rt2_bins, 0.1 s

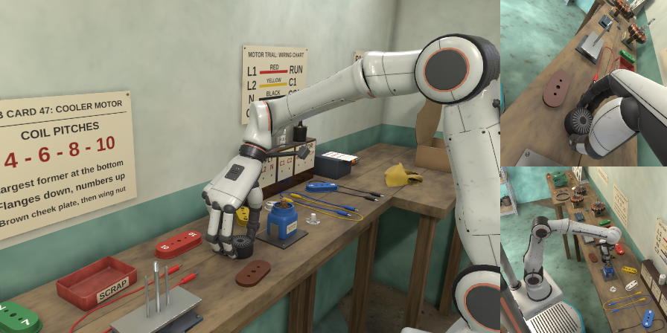R 545 -112 26, -3 -10 -99, 36 93 -10, 51, tips 21 29 176, 34 102 178, 9 101 178, -14 61 79, -31 60 72. Camera 267 637 448, 31 -91 -29, -94 -33 2

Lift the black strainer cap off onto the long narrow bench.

0 128 128 128 128 128 127 156 128 128 128 128 128 128 128 128 128 128 128 128 128 128 128
